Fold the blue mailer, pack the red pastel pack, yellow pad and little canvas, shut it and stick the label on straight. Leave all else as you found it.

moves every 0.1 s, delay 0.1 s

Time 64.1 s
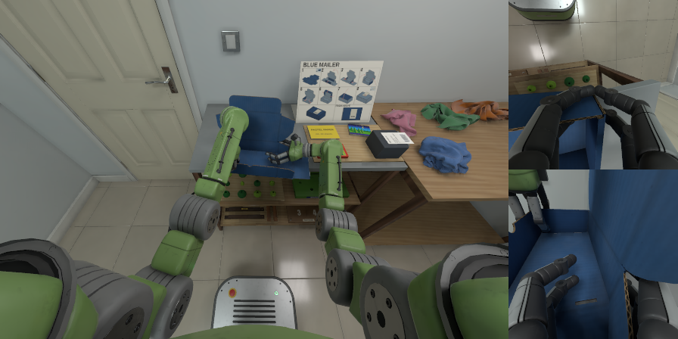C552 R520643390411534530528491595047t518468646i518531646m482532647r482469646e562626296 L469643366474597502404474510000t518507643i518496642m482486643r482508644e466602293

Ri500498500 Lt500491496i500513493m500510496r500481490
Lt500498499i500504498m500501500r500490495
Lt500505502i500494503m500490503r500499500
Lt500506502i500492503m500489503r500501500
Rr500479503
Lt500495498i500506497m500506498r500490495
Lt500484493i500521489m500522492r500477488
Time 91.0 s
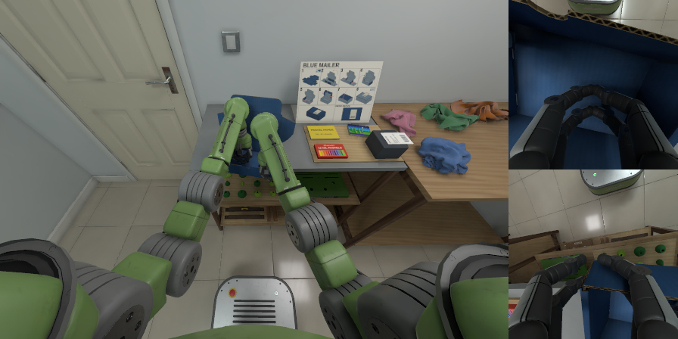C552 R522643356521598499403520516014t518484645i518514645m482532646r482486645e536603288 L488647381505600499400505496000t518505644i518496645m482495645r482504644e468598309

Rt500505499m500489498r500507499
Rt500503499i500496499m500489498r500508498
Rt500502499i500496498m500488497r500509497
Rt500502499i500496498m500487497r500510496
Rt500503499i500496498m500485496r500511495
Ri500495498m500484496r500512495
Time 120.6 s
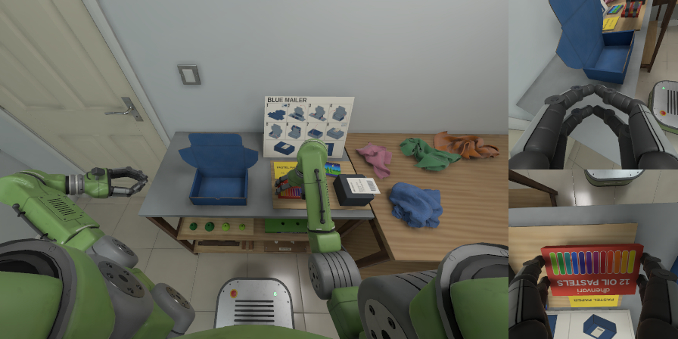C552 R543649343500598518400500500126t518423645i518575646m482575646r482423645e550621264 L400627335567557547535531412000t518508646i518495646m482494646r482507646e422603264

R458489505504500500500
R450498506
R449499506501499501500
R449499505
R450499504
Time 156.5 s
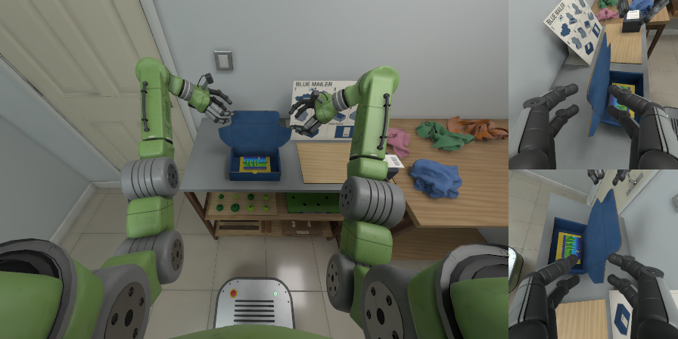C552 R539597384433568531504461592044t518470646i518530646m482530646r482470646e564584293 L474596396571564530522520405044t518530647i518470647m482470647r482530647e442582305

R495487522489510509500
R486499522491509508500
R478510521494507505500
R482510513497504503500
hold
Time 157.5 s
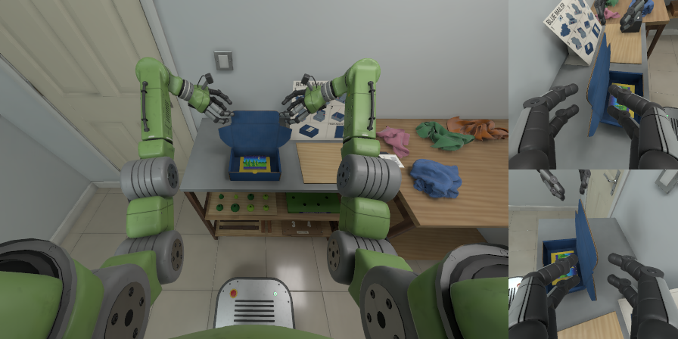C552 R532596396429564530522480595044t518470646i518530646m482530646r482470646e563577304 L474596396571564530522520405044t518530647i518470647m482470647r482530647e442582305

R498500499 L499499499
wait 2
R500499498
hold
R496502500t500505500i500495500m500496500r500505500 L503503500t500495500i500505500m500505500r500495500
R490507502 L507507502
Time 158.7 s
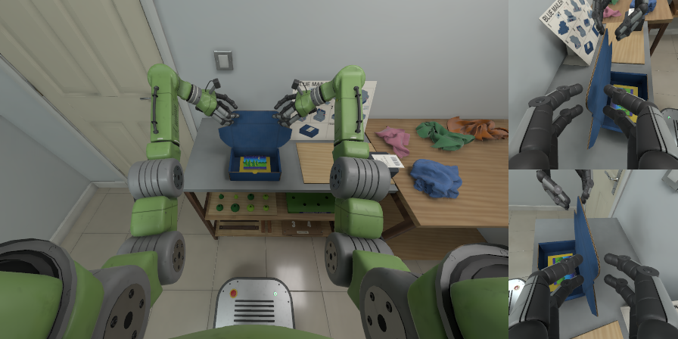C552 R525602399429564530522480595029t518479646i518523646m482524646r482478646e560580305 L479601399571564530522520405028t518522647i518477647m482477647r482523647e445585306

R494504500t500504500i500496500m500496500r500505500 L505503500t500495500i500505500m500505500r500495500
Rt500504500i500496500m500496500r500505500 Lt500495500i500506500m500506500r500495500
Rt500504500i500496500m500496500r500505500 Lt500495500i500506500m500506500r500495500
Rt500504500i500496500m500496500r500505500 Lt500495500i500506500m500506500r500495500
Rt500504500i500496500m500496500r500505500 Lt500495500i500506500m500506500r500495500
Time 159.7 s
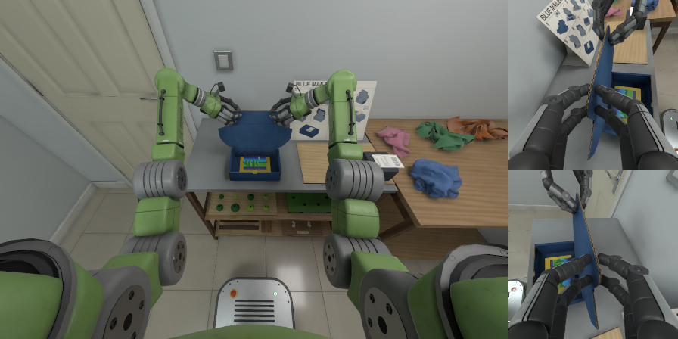C552 R521604400429564531522478595004t518492646i518512646m482513646r482491647e558583305 L482604399570564531522522405001t518507647i518491648m482492648r482509647e446587306

R500502491515496498500t500501500i500501500m500496500r500500499 L500503491515504502500t500486492i500524487m500522488r500481489
R500502492515496498500t500499500m500496500 L500503492516504502500t500478488i500534479m500533480r500470480
R500503493515496497500t500501499i500498499m500499500r500502499 L499503493515504503500t500478487i500537476m500534477r500466477
R500504494515496497500t500510496i500484494m500488494r500515494 L499504493515504503500
R500504494515497497500t500519490i500472486m500476486r500527485 L499504493515504503500t500480488i500537475m500532478
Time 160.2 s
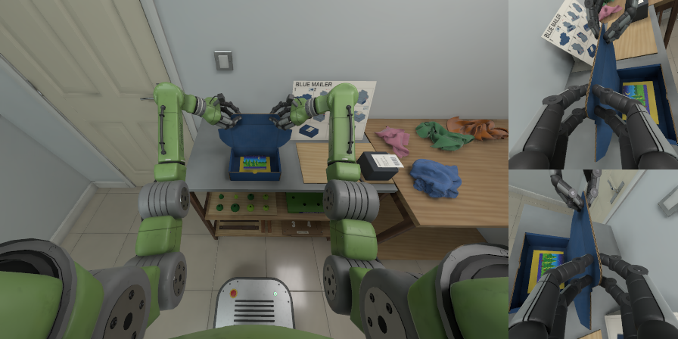C552 R521605397429557542514453587003t518494647i518513647m482509647r482491647e558593297 L482605397570557542515547413000t519504645i518491647m482495646r482508646e446598299

R500504493514497497500t500523486i500464478m500468479r500535477 L499505494515504503500i500537476r500467478
R500504494514497497500 L499506494516503503500
R500505495515497497500t500520487r500533478 L499506494516503504500
R501506495515497497500 L499507495515503504500
R500506495515497496500t500520488 L499508495515503504500
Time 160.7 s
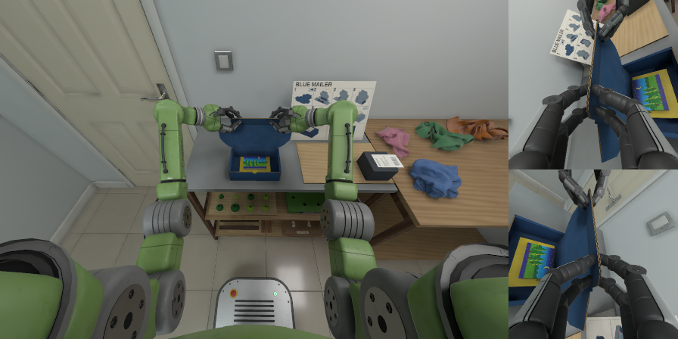C552 R521607394429547552506430571000t518498645i518510646m482507645r482494646e557603289 L482606394571547553507570429000t519503645i518491647m482495646r482508646e447608291

R500507495515497496500 L499508496515503504500
R500507496515497496500 L499509496515502505500
R500508496514498496500 L499509497515502505500
R500508496514498495500 L499510497515502505500
R500509497514498495500 L499510498514501505500e502511486
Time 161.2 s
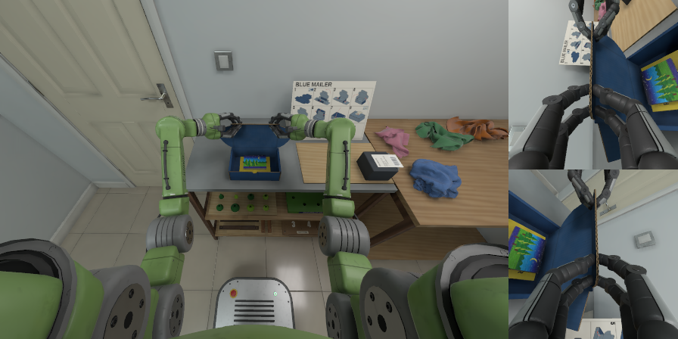C552 R521609392428537559499415552000t518498645i518510646m482507645r482494646e557612282 L482608392571537560499585448000t519504645i518492647m482495646r482508646e447617284

R500509498515499496500 L499510498514501505500
R500510498515499496500 L499511499515501505500
R500510498514499495500 L499511499515500505500
R500510499514499495500 L499511500514500505500
R500510499514499495500 L499511500514500505500
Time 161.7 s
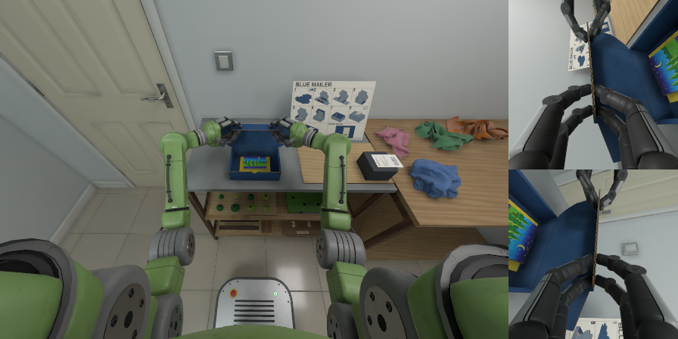C552 R521612391429523566490403524000t518497646i518510646m482507645r482494646e556619277 L482611391571524566490597476000t519505645i518492646m482495646r482508646e448623278

R500510499514499495500 L499511501515500505500
R500511500514500495500t500522486i500467480m500470481 L499511501515500505500
R500511500514500495500 L499511502514499504500
R500511501514500495500 L499511502514499504500i500534478m500531480r500466478
R500511501514500496500 L499510503514499505500
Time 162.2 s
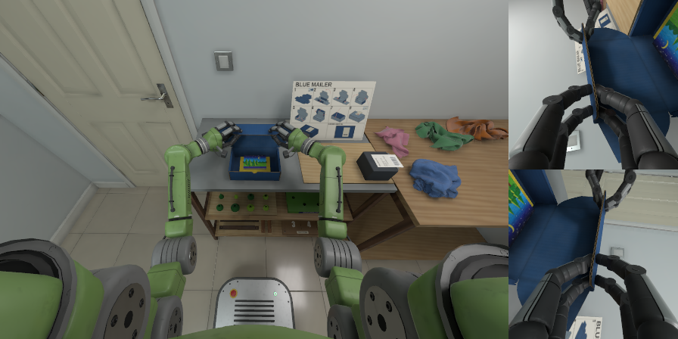C552 R521615391429512569483402499000t518497646i518509645m482507645r482494646e556626273 L482615391571512569483598501000t519505646i518493646m482495646r482508646e449629274

R500511502514500495500 L499510503515499505500
R500511502514500495500 L499510504515499505500
R500511502514500495500 L499510504515499505500
R500511503514500495500 L499510504514499505500
R500511503514500494500 L499510504514499506500t499477486i500534479r500465476e500501502
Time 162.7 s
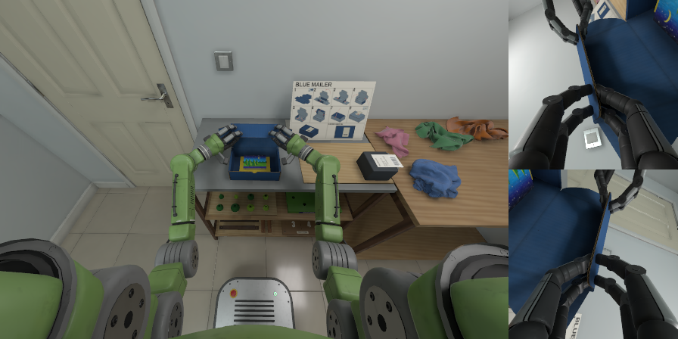C552 R522618393429496571474409469000t518496646i518509645m482506645r482494646e556631273 L482618392570496571474591531000t519506646i518493646m482495646r482508647e449634273

R500511503514500494500t500523485i500468481m500471483 L499510505515499506500
R500510502511500495500 L499508504512499505500m500530481r500466477
R500508501 L499506503
Rm500472483r500534476
hold
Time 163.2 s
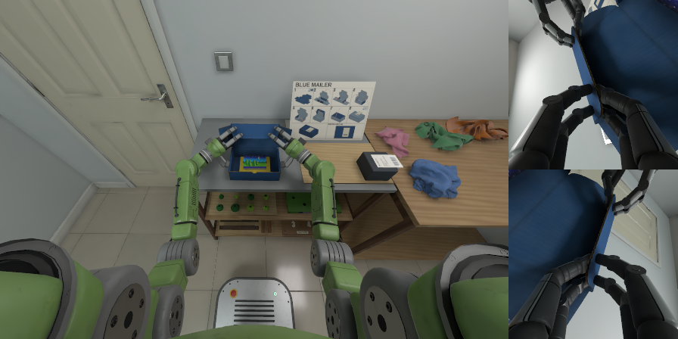C552 R522620394429484569469420449000t518496646i518509646m482506645r482493647e556634275 L482620394570485569468580550000t519506646i518492646m482496645r482509647e449635274

hold
R500503498492499500500t500513493i500482492m500485493r500519490e500491497 L499501499493500500500t500487494i500519491m500516492r500481490e500493497
R500500496486499502500t500499500i500499500m500499500r500501500 L499498498487500498500t500499500i500501500m500501500r500499500
R500498495484499503500i500501500m500501500r500499500 L499497497484500497500t500501500i500499500m500499500r500501500
R500497495484499503500t500499500i500502500m500502500r500499500 L499496496484500497500t500501499i500498500m500499500r500501500
R499495495484499504500t500499499i500502499m500501499r500498499 L500494496485500497500t500501499i500498500m500499500r500502500
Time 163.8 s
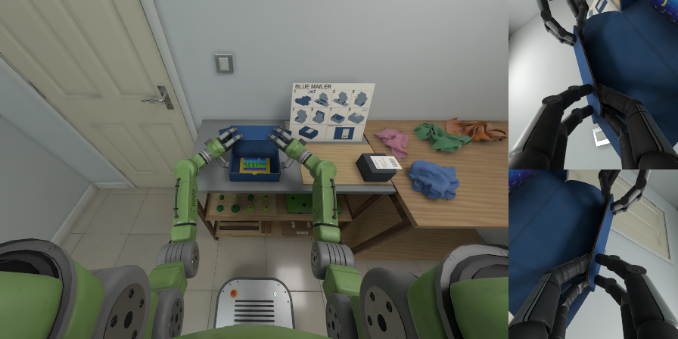C552 R522622393429492570472412461001t518493647i518511646m482508645r482492647e556633273 L482622393570492571471588538001t519508647i518491647m482493646r482510648e449635272

R499494496485500504500t500498499i500502499m500501499r500497499 L500494497485500496500t500502499i500498499m500499499r500503499
R500494497485500505500t500490500i500509500m500508500r500492500 L500494497485500496500t500508500i500492500m500491500r500508500
R500494498485500505500t500485500i500515500m500517501r500487500 L500493497485500496500t500513500i500485499m500484499r500512499
R500493498486500504500t500482500i500520500m500521501r500484500 L501493498486500496500t500517500i500479499m500479500r500515500
R499492498486500504500i500518500m500513501 L501492498486499496500t500512500i500481498m500487500
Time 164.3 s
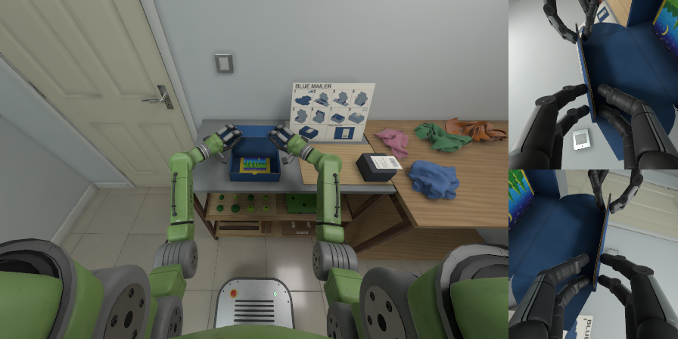C552 R522619391429506570480403488020t518484647i518520646m482517646r482484647e556629272 L482619391570507571479597512018t519516647i518482647m482484646r482517647e449631272

R500492498486501504500i500508500m500504500 L500492498486499496500i500488499m500494501r500506500
R500493498486501504500i500499500m500499500r500497500 L500492498486499496500i500500501
R500493499486501504500i500494500 L500493499486499496500i500506501
R500492500486501504500i500494500e501494506 L500493500486499496500i500507501e499485509
R500492500486501504500 L500492500486499496500
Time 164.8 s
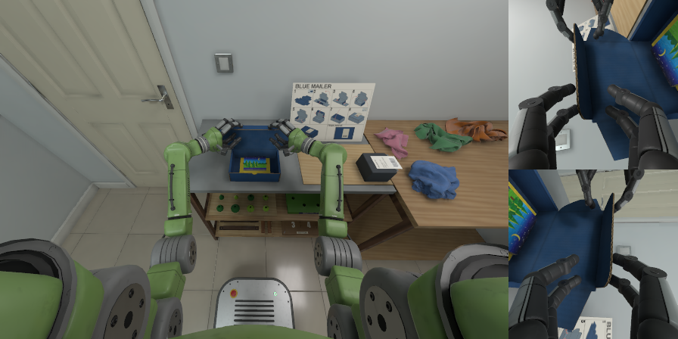C552 R522616391429519568487402514044t518472646i518532646m482529646r482472646e556624274 L482616391570519569487598486044t519528647i518467646m482472647r482528647e449627274

R502492498487501504500 L498492498487499497500
R515490485491501502500 L485490486491499498500
R528487474495501501500 L472486475495500499500
R528489478493502500500 L471488478493499500500
R521493491488503500500 L478493491488497500500
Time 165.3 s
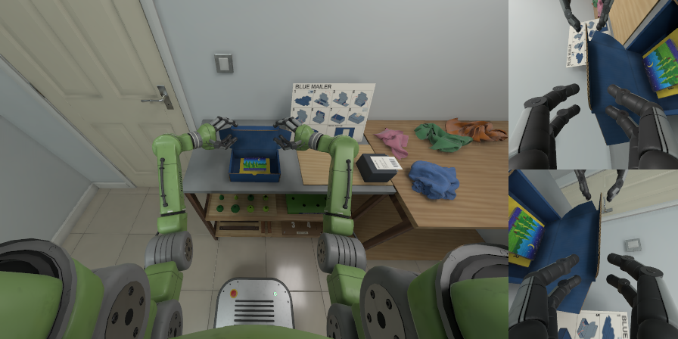C552 R528612385430528565493406533041t518472646i518529646m482528646r482472646e558622273 L476612385570529565493594467040t519528647i518472646m482472647r482528647e447622273

R515497503484503500500 L485498503484496500500
R512500509482504500500 L489500509482496501500
R510500509482504500500 L490500509482496501500
R510499507483504500500 L490499508483495500500
R510498506483505500500 L490499506483495500500
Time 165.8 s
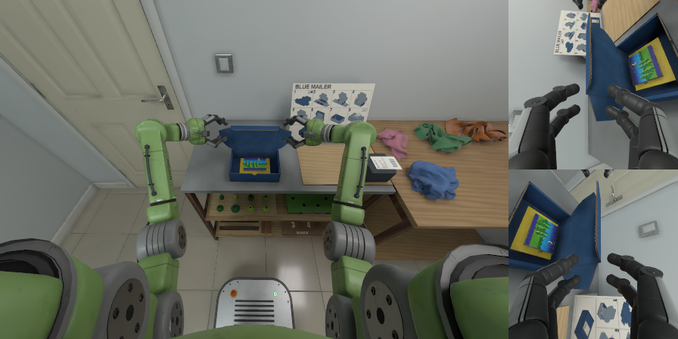C552 R536612386433546559496419558041t518472646i518529646m482528646r482472646e561613280 L467611386566546559496581441040t519528647i518472646m482472647r482528647e444614280

R510498506483505500500 L491498506483496500500
R509499507483505500500 L491498507483496501500
R510500508482504500500 L490499508482495501500
R510500508482504500500 L490500508482495500500
R510499508483505500500 L490500508483495500500
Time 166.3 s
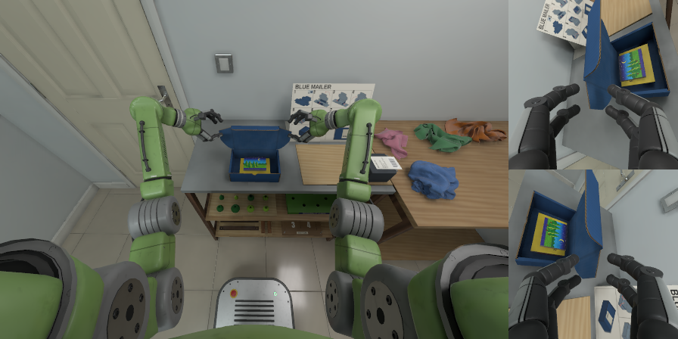C552 R541612390437561548501439579041t518472646i518529646m482528646r482472646e564601292 L462611390562562548501561421040t519528647i518472646m482472647r482528647e441601292

R510499507483505500500 L490499507483496501500
R510499506483505500500 L490499507483496501500
R510499507483505500500 L491499507483495500500
R507503508484504500500e505478527 L493503508484495500500e495478525
R497517508488503499500 L503517508488497501500
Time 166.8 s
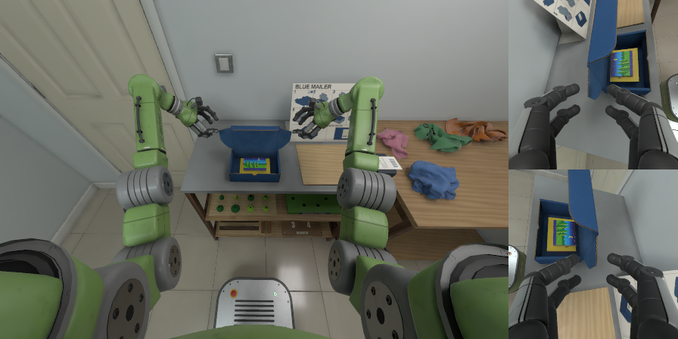C552 R547613394440575529510471595041t518472646i518529646m482528646r482472646e567586304 L456612394559575529510529405040t519528647i518472646m482472647r482528647e438586304

R487530508493502499500 L513530508493498501500
R488523504 L512523504
R495508500 L505508500
hold
hold
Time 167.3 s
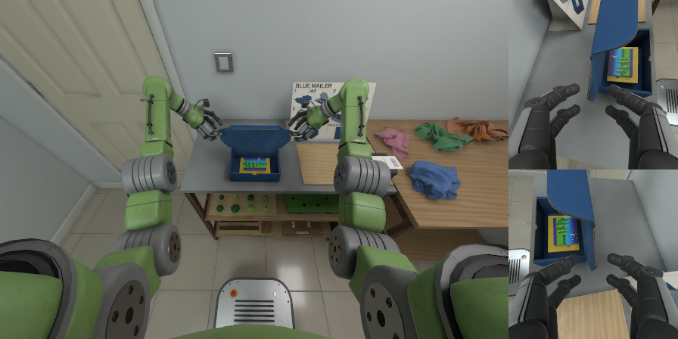C552 R544621397442579520512483598041t518472646i518529646m482528646r482472646e565585309 L459621397558579521513516402040t519528647i518472646m482472647r482528647e439585309

hold
hold
hold
R501499499
hold
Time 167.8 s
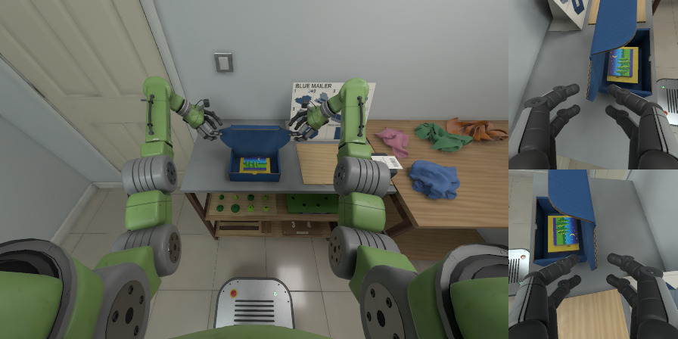C552 R544621398442579521512483598041t518472646i518529646m482528646r482472646e565585309 L459621397558579521513517402040t519528647i518472646m482472647r482528647e439585309

hold
hold
hold
R494508502t500504500i500496500m500496500r500505500 L506508501t500495500i500505500m500505500r500495500
R487516504 L513517504
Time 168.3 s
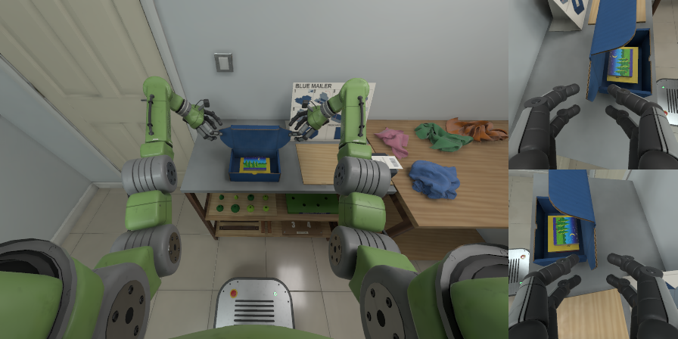C552 R544621398442579521512483598041t518472646i518529646m482528646r482472646e566585309 L459621397558579521513517402040t519528647i518472646m482472647r482528647e439585309

R484520505500501500500t500504500i500496500m500496500 L516521505t500495500i500505500m500505500r500495500
R486519504t500504500i500496500m500496500r500505500 L515518505t500495500i500505500m500505500r500495500
R492511502t500504500i500496500m500496500r500505500 L509511502t500495500i500505500m500505500r500495500
R497503499t500504500i500496500m500496500r500505500 Lt500495500i500505500m500505500r500495500
Rt500504500i500496500m500496500r500505500e500505502 Lt500495500i500505500m500505500r500495500e499508505
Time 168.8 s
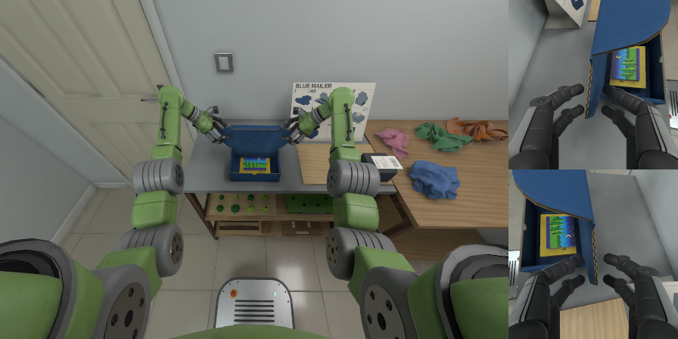C552 R538630400442579521513483598028t518479646i518523646m482522646r482479646e563589310 L466630400558579521513517402024t519520646i518479646m482479647r482520647e442589310

Rt500504500i500496500m500496500r500505500e500504502 L500498498t500495500i500505500m500505500r500495500e499508504
Rt500504500i500496500m500496500r500505500e500499502 L500499499500501500500t500495500i500505500m500506500r500495500e499505504
Rt500504500i500496500m500496500r500505500 Lt500495500i500505500m500506500r500495500
Rt500504500i500496500m500496500r500505500 Lt500495500i500505500m500506500r500495500
Rt500504500i500496500m500496500r500505500 Lt500495500i500505500m500506500r500495500
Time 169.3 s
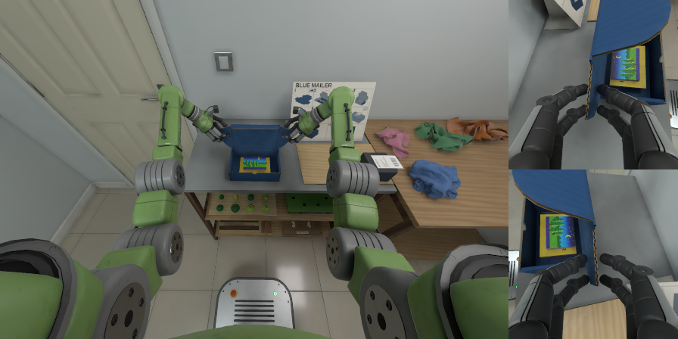C552 R538629400442579521513483598017t518484646i518518646m482517646r482486646e563589311 L466629400558579521512517402011t519513646i518486646m482486647r482514647e442591312

Rt500504500i500496500m500496500r500505500 Lt500495500i500505500m500506500r500495500
R500499498500501500500t500504500i500496500m500496500r500505500 L500499497500499500500t500495500i500505500m500506500r500494500
R499499496498506501500t500504500i500496500m500496500r500506499 L500499495498494500500t500499499i500501499m500503499r500498499
R499499493496512501500t500504500i500496500m500496500r500501499 L501499493495488500500t500491495i500514493m500515492r500486493
R499499492495514501500t500504500i500496500m500501500 L502499492494485499500t500482489i500526484m500528483r500474484
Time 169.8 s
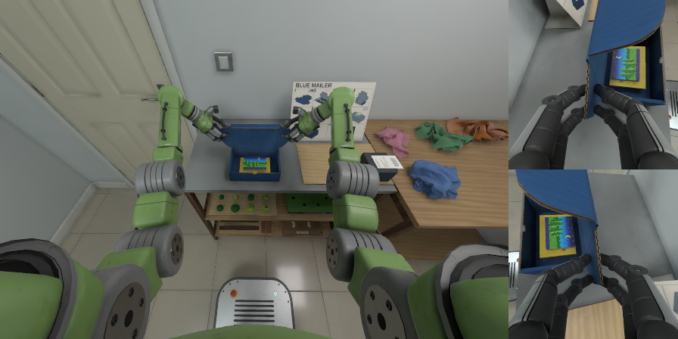C552 R538629400443579523517484597004t518491646i518511646m482511646r482493647e562590309 L466629400557579522516516402001t519507647i518491647m482492648r482508647e442591310

R498499491494515501500t500499500i500496500 L502499492495485499500t500476486i500533479m500535476r500467478
R497499492494515502500t500504498i500495498m500493497r500505498 L502499492495485498500i500531480m500534477r500469479
R497499493495515502500t500513493i500482491m500477490r500518491 L502498493495485498500r500470480
R497499493495514502500t500522488i500472483m500466482r500529483 L503498493495485498500
R497499493495515503500t500525486i500470480m500465479r500529481 L504499493495485497500
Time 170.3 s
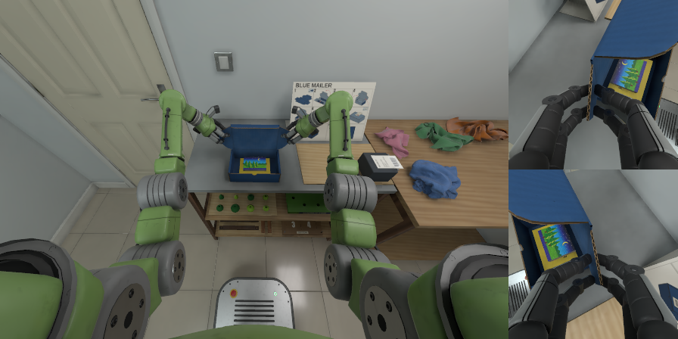C552 R537629397448580530543494590000t518492646i518507646m482511646r482496645e560594302 L467629397552580529542505409000t519506646i518493645m482493646r482506645e445595303

R496499493495515503500 L504499493495485496500
R495499493495515504500 L505499493495485496500
R495500494496515504500r500527482 L505499493495485496500
R495500494496515504500 L506499494496485496500
R494500494496515505500 L506499494496485495500
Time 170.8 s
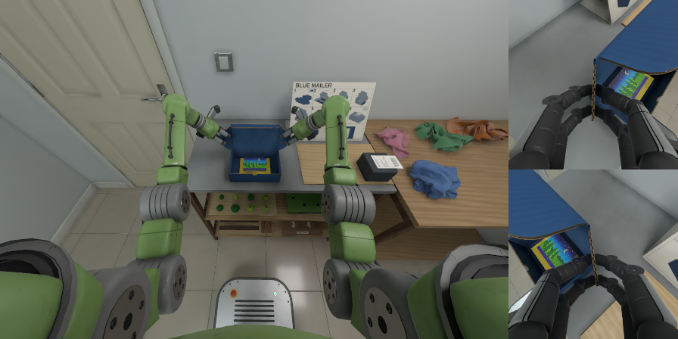C552 R535629394453580536566505575000t518494646i518506645m482510646r482498644e557596296 L468629394547581536565495425000t518506646i518494645m482493646r482506645e447598297

R494500495497515506500 L506500494497486495500
R493500496497515506500 L507500495497486494500
R493500496498515506500 L507500496497485494500
R493500496498514506500 L507499496498485494500t500477486i500529482m500532479r500469480
R493500496498514507500 L508499496498486494500
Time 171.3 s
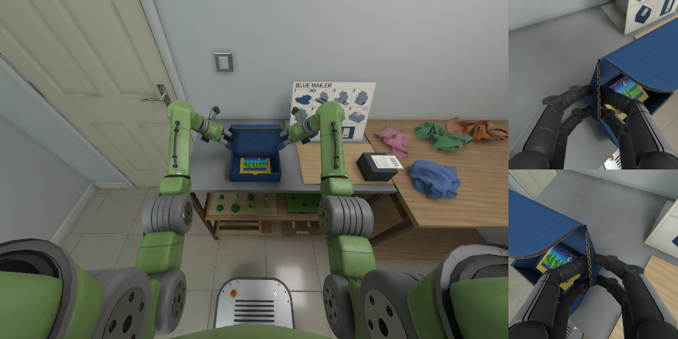C552 R533629392458579544583515553000t518494646i518506645m482510645r482497644e555598290 L471629392543579543583484446000t519507646i518494645m482494646r482506646e450601291

R493500497499514508500 L508499496498486493500
R493500498500514507500t501523485i500471482m500468481r500529480 L507500497499486493500
R492500498500514507500 L507500497499486493500
R492500498500514508500 L508499497499486492500
R492500499501514508500 L508499498500487492500
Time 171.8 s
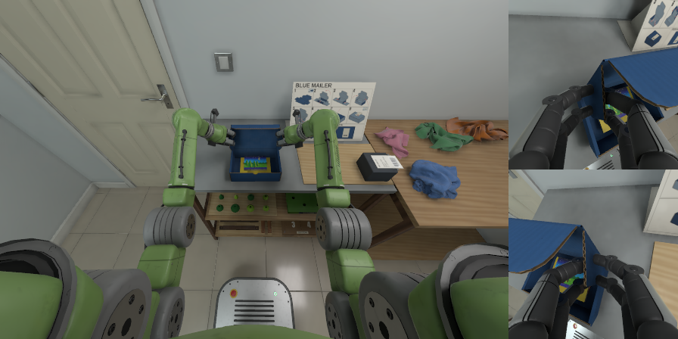C552 R530629391462576552592526529000t518493646i518506645m482509645r482496645e553601283 L474629391539576552592474470000t518507646i518494645m482494646r482507646e452604285

R492500499501513508500 L508500499501488492500i500528484r500467478
R494499499501508506500 L506499499501493494500
Rt500525485i500472483m500469482r500532478
L503499499500500498500
L503499499t500475484i500527484m500532480
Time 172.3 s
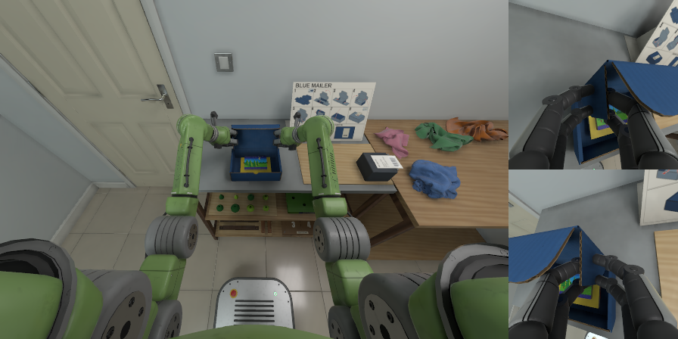C552 R528629391465573559593534512000t518493647i518506645m482509645r482495646e551603279 L476629391535573559593466486000t518508647i518494645m482494646r482507647e453607280

hold
R498500498502499502500 L503499498501501498500
R498503493508499502500 L503502493507501498500
R498507488515498502500 L503506487514501498500
R497509484518498501500 L503508484518502498500
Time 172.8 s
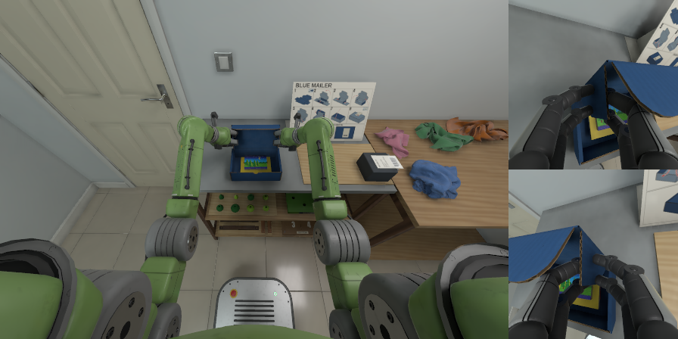C552 R528630390465570562593534513000t518493647i518506645m482509645r482495646e551605276 L476629390534571562593467486000t518508647i518494645m482494646r482507647e454608277

R497511484519499501500 L503509484519502498500
R497512486519499502500 L503511486518501498500
R497514488518498502500t500525484i500472483m500470483r500533477 L503513488518502498500
R497515489518498502500 L503514489518502498500
R497515489519498501500 L503514489518502498500t500474484i500527485r500466477
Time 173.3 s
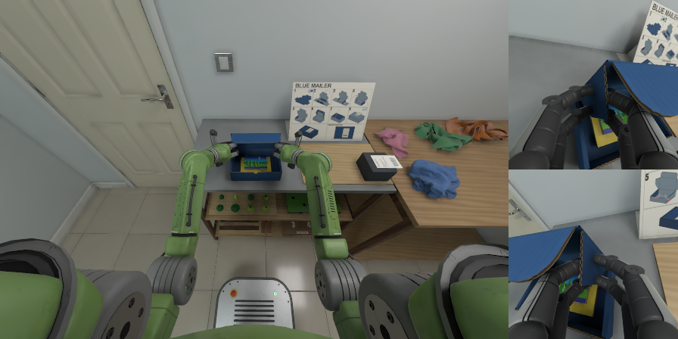C552 R528634384465547581593528524000t518493647i518507645m482509645r482495646e552618257 L476634384534547581593474475000t518508647i518494645m482494646r482507647e453621258

R497516490519498501500 L503514489518502498500
R497517491519498501500 L503515490519502498500
R498517492519498501500 L503516491519502499500
R498517493517498501500 L503515493517502499500
R498511496511499501500r500533475 L502510495510502499500
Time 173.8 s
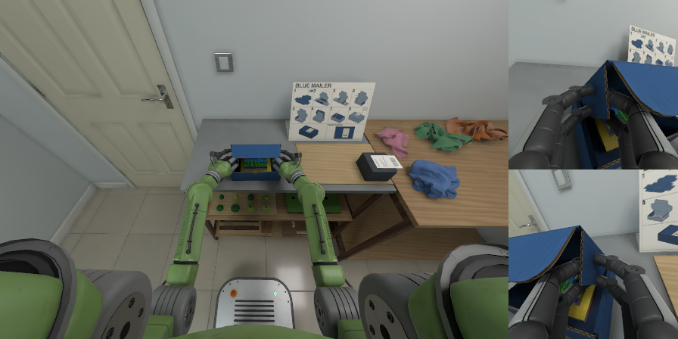C552 R528641380464517592593520533000t518493646i518507645m482509645r482495646e552630246 L476640380535518592593484468000t518508647i518494645m482493646r482507647e453632245

R498505498 L502504498504502499500
R498502499501498500500 Lt500474483i500526485r500466476
Ri500473484
hold
Rt500519489i500479489m500477489r500527483
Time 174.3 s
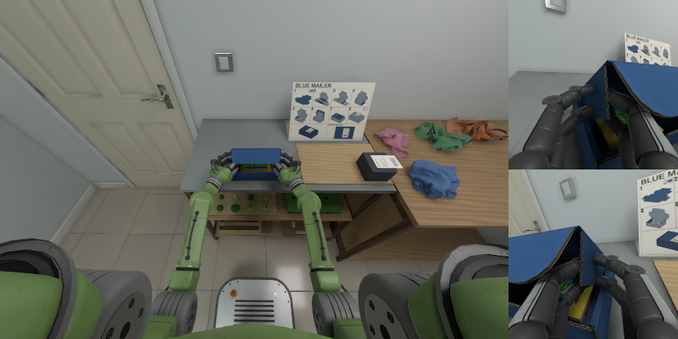C552 R528643379465508593593516534000t518493647i518507645m482509645r482495646e552635244 L476643379534509593594487467000t518508647i518494645m482493646r482507647e453637243

R500501500503497498500t500507497i500492497m500492497r500510495 Li500525486m500531481
R502500501506496496500t500499500i500501500m500501500r500499500
R504499502507496495500t500499500i500501500r500499500
R505499502507496495500t500499500i500502500m500503501r500499500
R505499494505491496500t500498499i500502500m500502500r500499499
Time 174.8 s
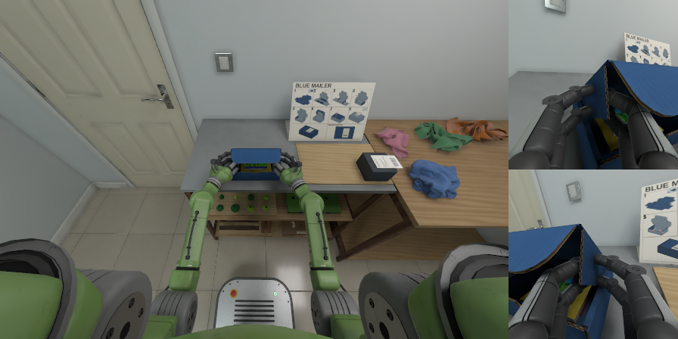C552 R529643379461503592592509539001t518491647i518508645m482511645r482493646e552638244 L476642379535509593593487467000t518508647i518494645m482493646r482507647e453637243

R505499486503485498500t500494499i500506500m500506500r500493499
R505499481501482500500t500487499i500513501m500513500r500486500
R505499480500482500500t500481499i500518502m500517501r500480501
R505500480500481500500t500481498i500517501m500516501r500483501 Lt501473483i500523488
R507500481500482500500t500486498i500510501m500508501
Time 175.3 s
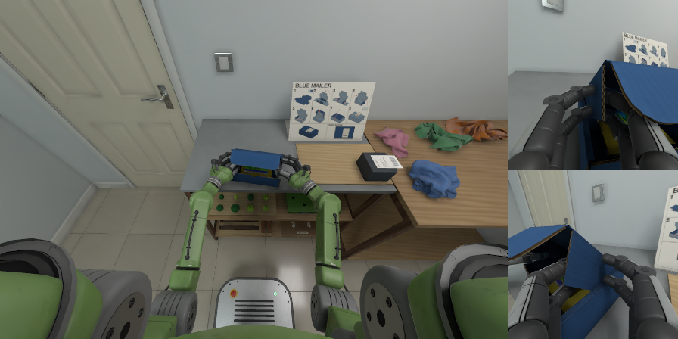C552 R531643371438501578578505562036t518471646i518523646m482525646r482477646e552640247 L477642378536509593593487465000t518508647i518496644m482494646r482506646e453637243

R514500484500485500500t500493499i500504500m500502500r500496500
R521499488500490500500t500503501
R527498492500495500500t500508501
R531498495500498500500t500507501
R532498497
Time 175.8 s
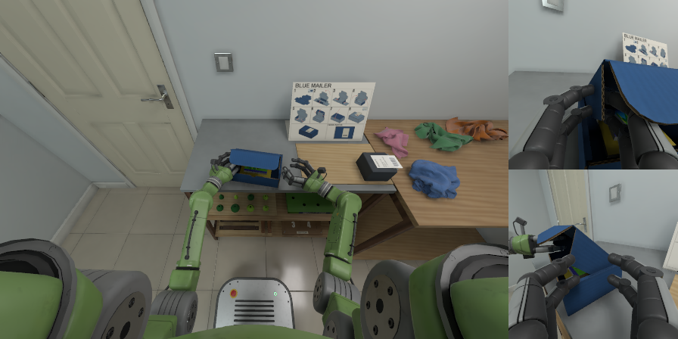C552 R541643365425501566566505575046t518468646i518530646m482530646r482470647e556640253 L477642379536509593593487465000t519508646i518495645m482494646r482506646e453637243

R529496497500499499500
R519486497498497493500
R509476497496495486500
R503471497495494483500
R502470497494493483500
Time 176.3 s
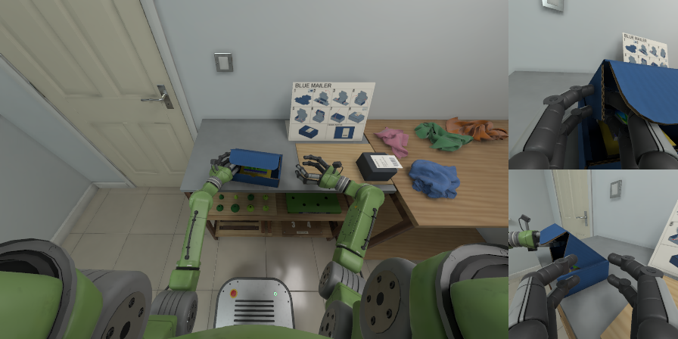C552 R551636363422513561562500579044t518470646i518530646m482530646r482470647e560638259 L477642379536509593593487465000t519508646i518495645m482494646r482506646e453637243

R502470497494493483500
R502470498495493482500
R500471498495493483500
R498473499494494483500
R491480501494494483500
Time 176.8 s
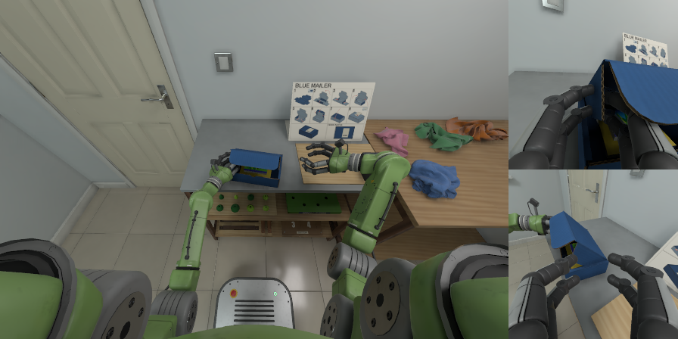C552 R553622362424543549550490586044t518470646i518530646m482530646r482470647e566629269 L477642379536509593593487465000t519508646i518495645m482494646r482506646e453637243

R483488504495493483500
R478493506495493483500 Lt500473482m500530482r500467476
R476494507495493483500
R476495507495494483500
R476495506494494483500e487484524 Le500499501
